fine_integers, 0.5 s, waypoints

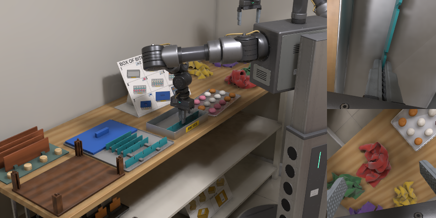R 569 -129 411, 0 0 -100, 0 100 0, 110. L 332 407 32, 0 -1 -100, 90 43 -1, 2. Camera -1438 1388 991, 82 -41 -41, -45 -89 -1
56938,-12898,41085,3,-31412,7,11000,33190,40749,3226,16734,26561,-152,227

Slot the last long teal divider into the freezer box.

56924,-12878,41096,-19,-31413,8,11000,33073,40870,5345,16749,26583,-22,1991
